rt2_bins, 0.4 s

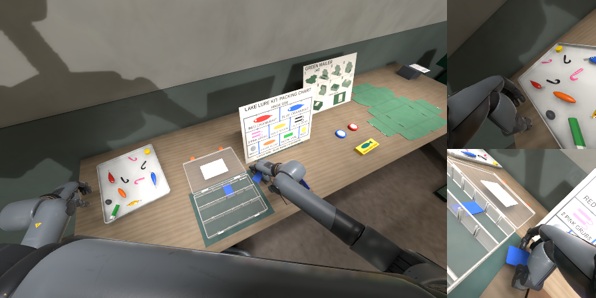R 490 -126 14, 1 2 -100, 75 67 2, 18, tips 17 23 108, 26 69 109, 6 45 65, -13 41 59. L 283 572 98, 4 2 -100, -87 -50 -4, 34, tips 17 -21 123, 26 -72 124, 6 -72 124, -13 -40 66. Base. Head 6 54. Camera 124 8 729, 58 6 -81, 10 -99 0

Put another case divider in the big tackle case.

0 84 99 129 128 128 84 248 128 128 128 128 128 128 128 128 128 128 128 128 128 128 128 128 128 128 164 128 128 128 128 128 128 128 128 128 128 128 128 128 128 128 128 128
